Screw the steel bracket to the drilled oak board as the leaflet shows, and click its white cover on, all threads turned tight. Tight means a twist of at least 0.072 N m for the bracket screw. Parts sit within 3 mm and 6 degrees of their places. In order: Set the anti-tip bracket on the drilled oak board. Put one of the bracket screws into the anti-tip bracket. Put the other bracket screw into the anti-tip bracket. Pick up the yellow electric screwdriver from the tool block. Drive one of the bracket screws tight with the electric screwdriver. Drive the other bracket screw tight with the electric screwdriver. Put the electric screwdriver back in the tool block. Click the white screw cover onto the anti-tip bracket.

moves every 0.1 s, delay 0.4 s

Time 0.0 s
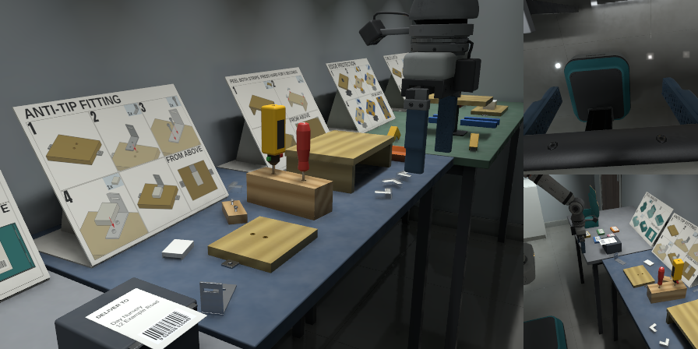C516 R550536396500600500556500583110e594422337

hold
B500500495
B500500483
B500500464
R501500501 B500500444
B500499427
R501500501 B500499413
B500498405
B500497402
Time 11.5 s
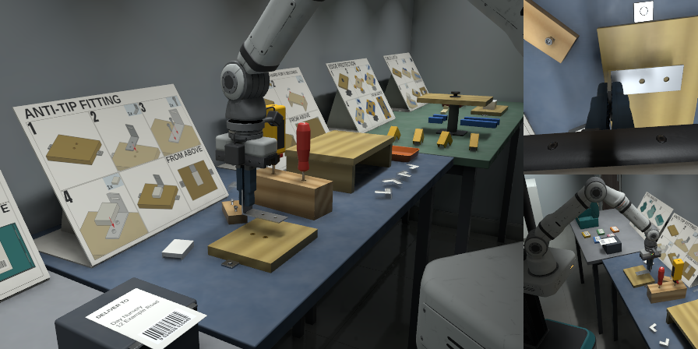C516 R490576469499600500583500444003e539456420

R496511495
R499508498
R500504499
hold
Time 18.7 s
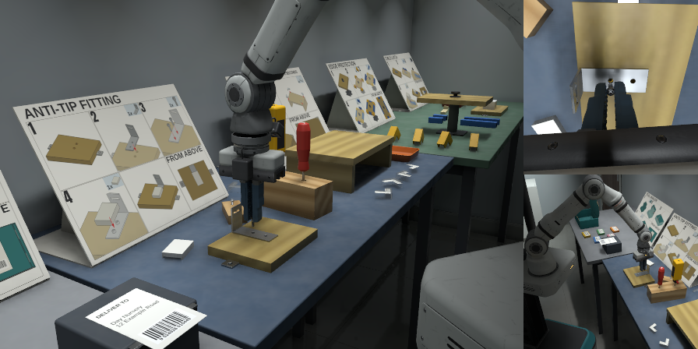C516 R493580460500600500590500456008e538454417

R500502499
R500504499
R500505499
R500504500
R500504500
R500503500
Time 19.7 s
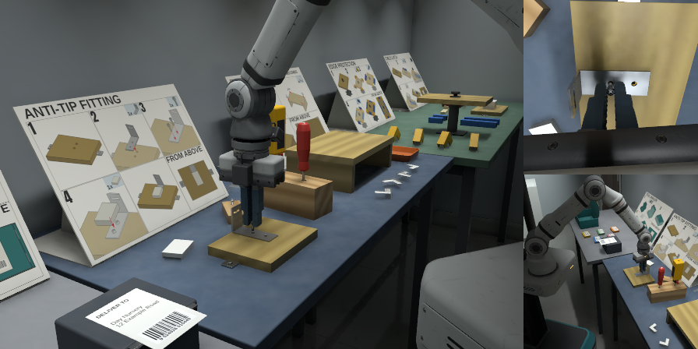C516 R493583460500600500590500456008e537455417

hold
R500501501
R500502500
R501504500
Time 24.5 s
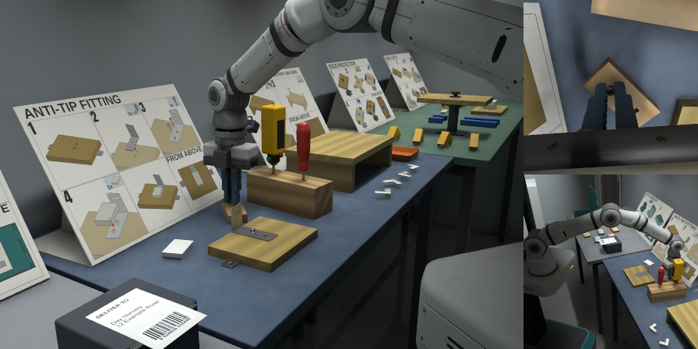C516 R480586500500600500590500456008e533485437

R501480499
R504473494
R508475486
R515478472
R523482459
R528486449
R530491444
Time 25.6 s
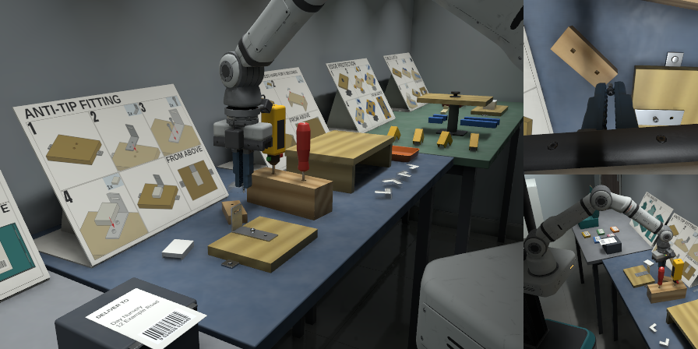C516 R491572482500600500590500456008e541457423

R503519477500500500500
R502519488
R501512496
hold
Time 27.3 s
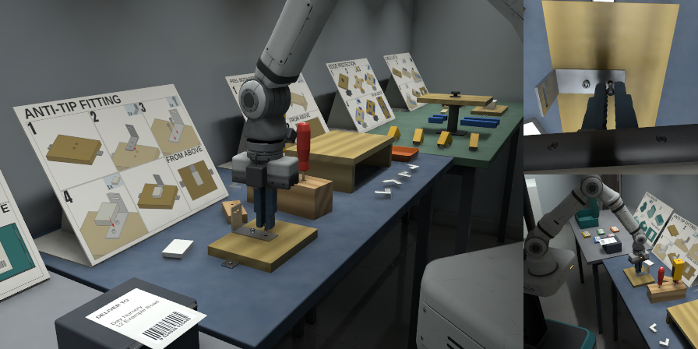C516 R498583456500600500590500456008e540452416

R500504500
R500504500
R500504500
hold
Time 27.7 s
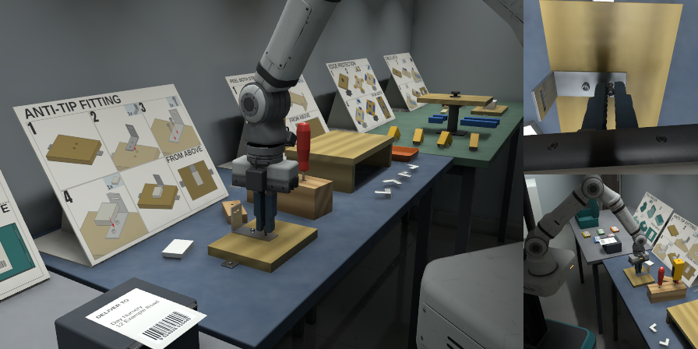C516 R498584456500600500590500456008e539453417

hold
hold
R500499500500500500510
R500499500500500500509
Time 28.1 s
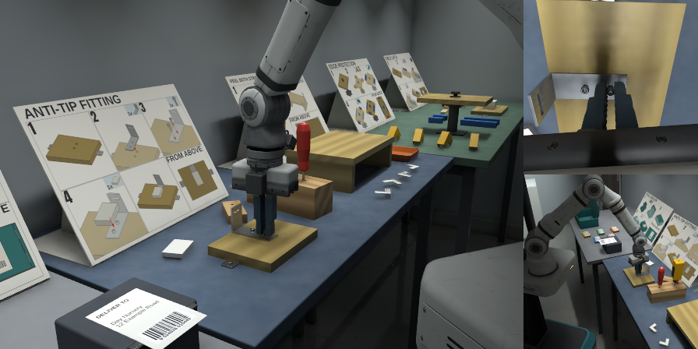C516 R498586456500600500590500456008e539454417

hold
hold
hold
hold
R501492501500498500540
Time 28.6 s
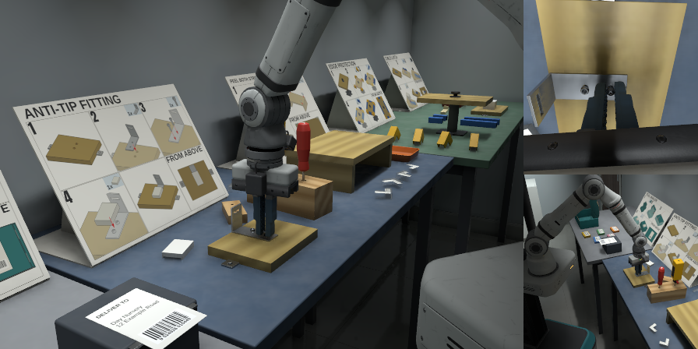C516 R498586456500600500590500456017e539453417

R501478502500495500540
R501462508500489500540
R501451517500481500534
R502447527500476500500
R503447533500474500500
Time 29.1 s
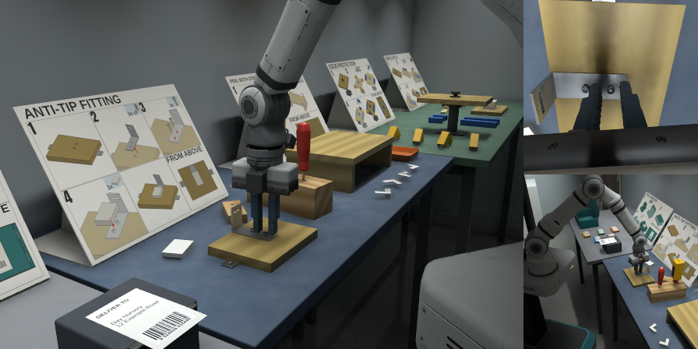C516 R499582457500600500591500459028e540451416

R503448536500474500500
R504450539500474499500
R505452541500474499500
R506453543500473500500
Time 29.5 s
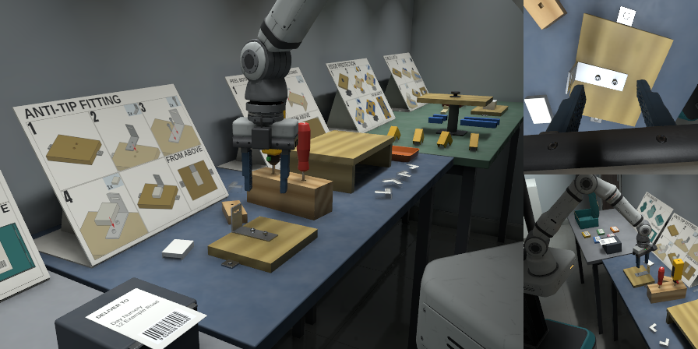C516 R499562466499600500599501488062e548444414

R505456545501473500500
R506460548501474500500
R505468550500475500500
R505477551500476500500
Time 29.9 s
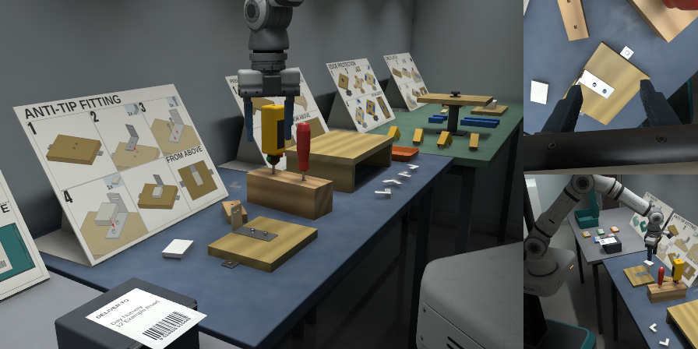C516 R501542482500600499597500525062e553443417

R504487547500479499500
R503495540501484499500
R501501529501488500500
R501506519501491500500
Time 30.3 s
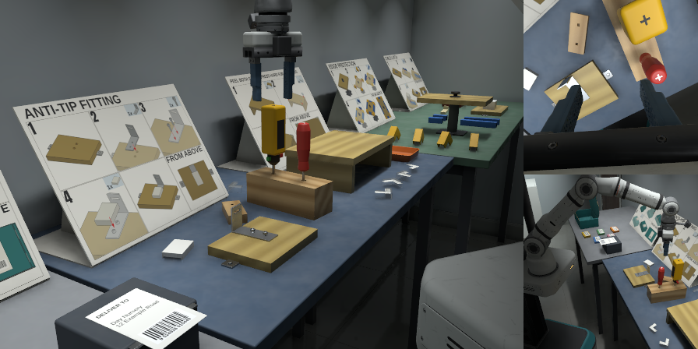C516 R504528502499600499582501558062e553451426

R500506510500494500500
R500504504
hold
hold
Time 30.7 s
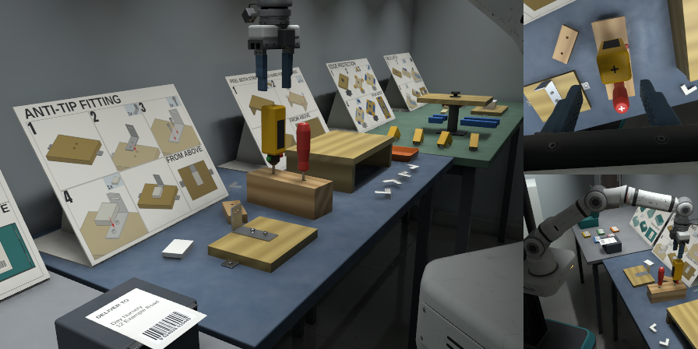C516 R505527515500600500569500572062e552462436

hold
R498512500500498500500
R497523501499496500500
R497531501
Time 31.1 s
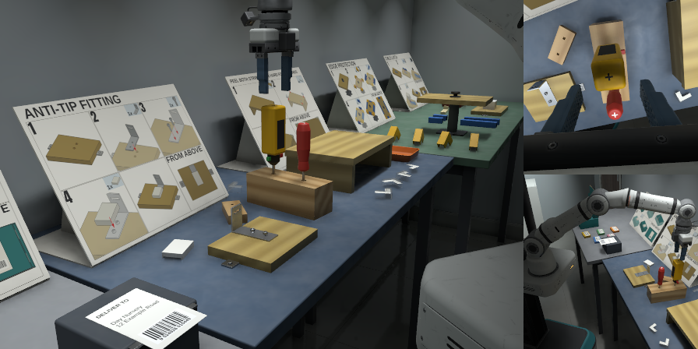C516 R505528516500600500568500574062e551463437

R499530500
R500530499
R500529499
R500529500
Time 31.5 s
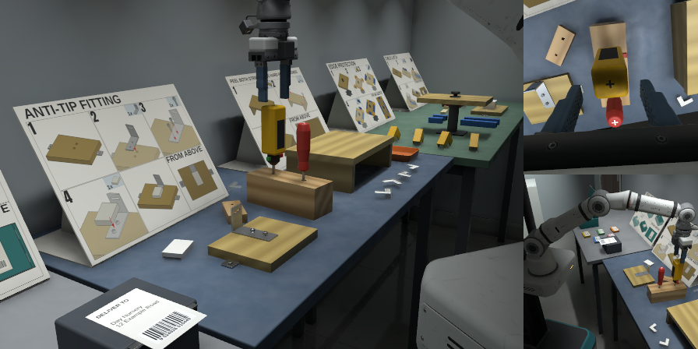C516 R504536517500600499565501576062e550466438

R500526499
R500521499
R500515499
R500508500
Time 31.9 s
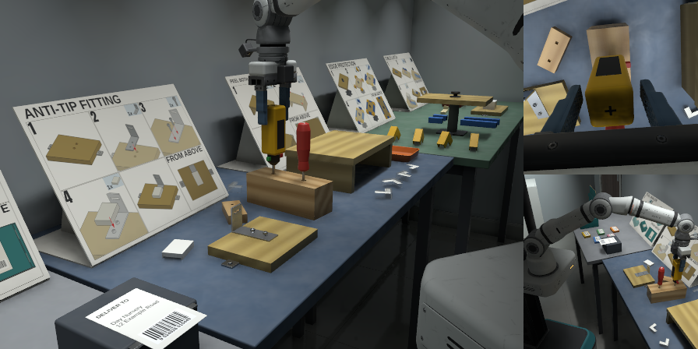C516 R504548516500600499565501576062e550469439

hold
hold
R501500500500500500460
R501500500500500500460
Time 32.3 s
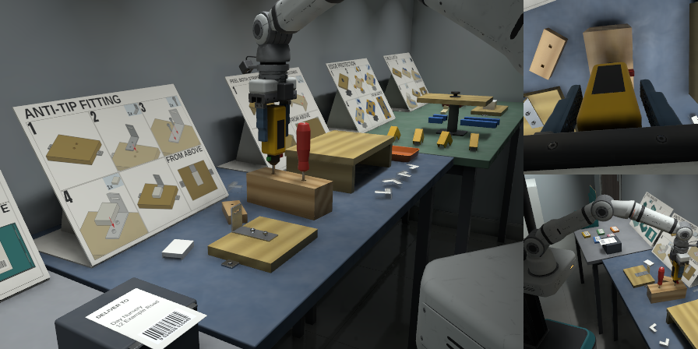C516 R504555516500600499565501576062e549471440

R500500500500500500460
R500499500500500500460
R500499499500500500460
R500499500500500500490
R500499500500500500490
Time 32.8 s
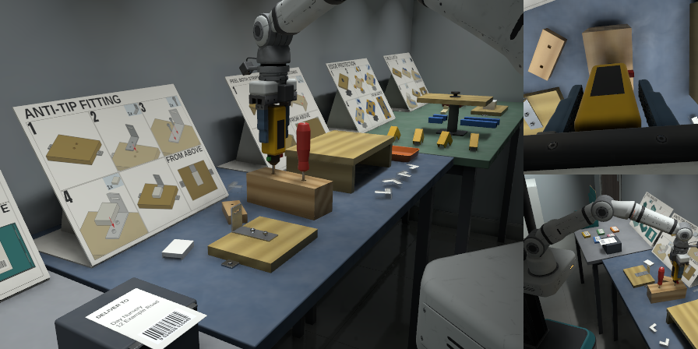C516 R504555516500600499565501576050e549471440

R500499500500500500490
hold
hold
hold
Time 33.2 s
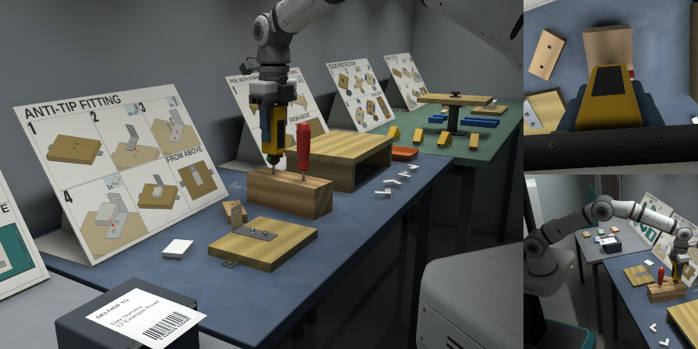C516 R504555516500600499565501576042e549471440

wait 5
R500486500
R500473500
R500462500
R501461499
R500463500
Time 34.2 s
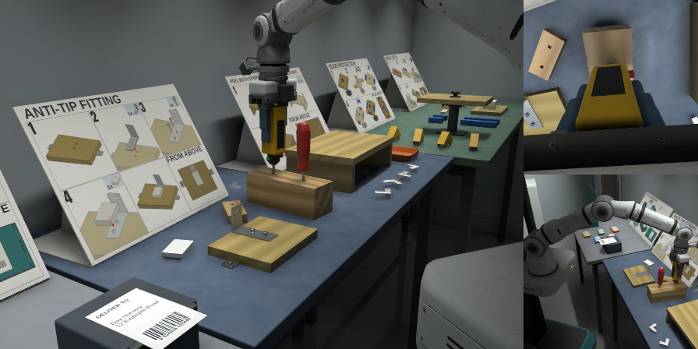C516 R504554516500600498565501576042e549470440

R500466498
R498471492
R495477484
R489483470
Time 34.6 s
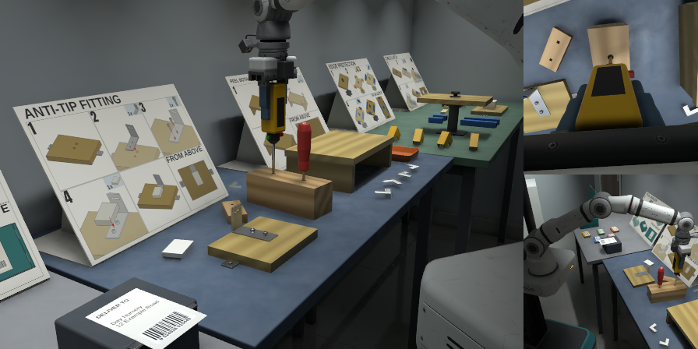C516 R504539517500600499565501576042e550466438

R485489457
R483495445
R484501440501501500500
R488509439
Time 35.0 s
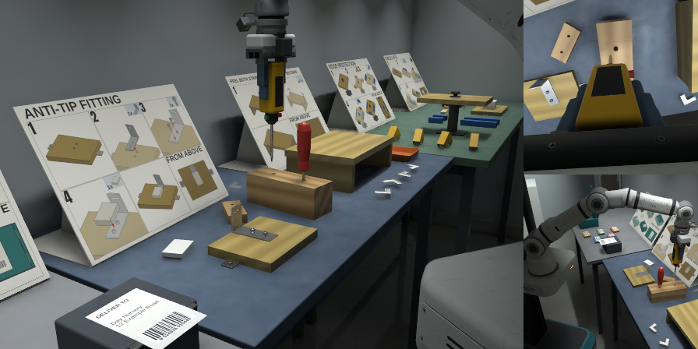C516 R502530510500600499565501576042e551460433

R492515439
R495521442
R496523446
R497523456
